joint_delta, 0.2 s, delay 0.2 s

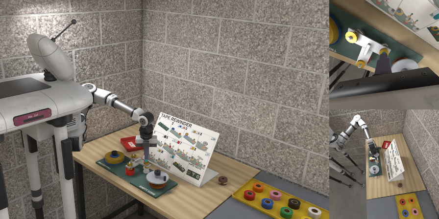R joints -47 108 95 126 79 75 -119, 619 -106 110, 2 -1 -100, 68 -73 2, 0. Torso joints 644. Base. Camera -472 -1221 996, 69 63 -36, 68 -73 3

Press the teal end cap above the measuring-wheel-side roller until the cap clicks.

R500499503500498499502500 T498 B500500500
